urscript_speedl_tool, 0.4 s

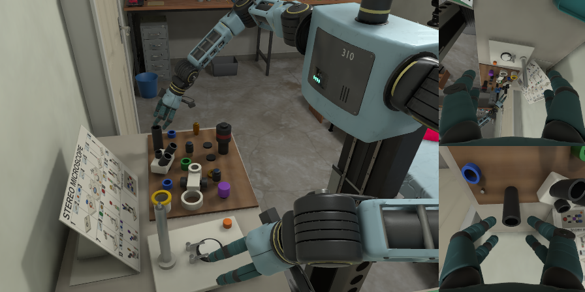R -219 661 1078, -49 87 -8, 15 0 -99, 48, tips 18 -32 131, 19 32 131, -19 32 131, -19 -32 131. L 63 464 338, -25 84 48, -89 0 -46, 112, tips 19 66 131, 19 -66 131, -19 -66 131, -19 66 131. Base. Camera 811, 1 59 81, 100 -1 0

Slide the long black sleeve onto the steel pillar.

speedl(in_tool([0.041, 0.002, 0.070, 0.00, 0.00, 0.00]), a=5) # right
rq_move(144) # right
set_thumb([0.000, 0.000, 0.000]) # right
set_index([0.000, 0.000, 0.000]) # right
set_middle([0.000, 0.000, 0.000]) # right
set_ring([0.000, 0.000, 0.000]) # right
speedl(in_tool([0.000, 0.000, 0.000, 0.00, 0.00, 0.00]), a=5) # left
rq_move(0) # left
set_thumb([0.000, 0.000, 0.000]) # left
set_index([0.000, 0.000, 0.000]) # left
set_middle([0.000, 0.000, 0.000]) # left
set_ring([0.000, 0.000, 0.000]) # left
set_base([0.000, 0.000, 0.000])
